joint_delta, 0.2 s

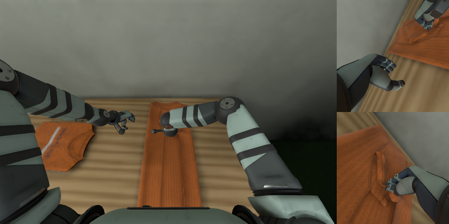R joints 92 0 59 88 67 34 12, 507 -18 27, -1 -1 -100, 98 -20 -1, 0, tips 12 33 105, 18 40 105, 3 41 106, -11 38 103. L joints 133 20 -1 118 -12 14 -43, 491 210 120, -1 -1 -100, -91 42 0, 40, tips 13 -13 104, 18 -66 105, 3 -66 105, -10 -66 102. Torso joints 763. Base. Head 0 52. Camera 131 1 689, 61 0 -79, 0 -100 0

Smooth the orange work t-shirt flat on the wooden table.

R511500508512514494511501t507540474i495476485m502485491r500500500 L500500500500500500500501t500501500i500500500m500500500r500500500 E501500
